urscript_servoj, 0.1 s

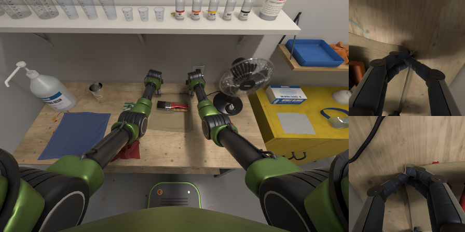R joints -9 43 48 -10 -51 -164, 770 -122 916, 0 0 -100, -100 5 0, 0, tips 0 -6 144, 12 6 145, -12 4 146. L joints -10 44 44 -11 -50 -163, 775 119 918, 0 0 -100, 100 5 0, 0, tips 0 5 145, 12 -5 147, -12 -4 147. Torso joints 686. Base. Head 0 58. Camera 103 0 1677, 53 0 -85, 0 -100 0
servoj([-0.1641, 0.7444, 0.8291, -0.1783, -0.8897, -2.8593]) # right
rq_move(255) # right
set_thumb([0.000, -0.006, 0.144]) # right
set_index([0.012, 0.006, 0.145]) # right
set_middle([-0.012, 0.004, 0.146]) # right
servoj([-0.1692, 0.7763, 0.7741, -0.1884, -0.8707, -2.8505]) # left
rq_move(255) # left
set_thumb([0.000, 0.005, 0.145]) # left
set_index([0.012, -0.005, 0.147]) # left
set_middle([-0.012, -0.004, 0.147]) # left
set_torso([0.686])
set_base([0.000, 0.000, 0.0000])
set_head([0.0008, 1.0127])

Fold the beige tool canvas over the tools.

servoj([-0.1670, 0.7365, 0.8510, -0.1935, -0.9076, -2.8486]) # right
set_thumb([0.000, 0.023, 0.124]) # right
set_index([0.012, -0.016, 0.133]) # right
set_middle([-0.012, -0.020, 0.132]) # right
servoj([-0.1663, 0.7645, 0.7995, -0.1754, -0.8838, -2.8636]) # left
set_thumb([0.000, -0.027, 0.123]) # left
set_index([0.012, 0.023, 0.131]) # left
set_middle([-0.012, 0.022, 0.131]) # left
set_base([0.000, 0.000, -0.0003])
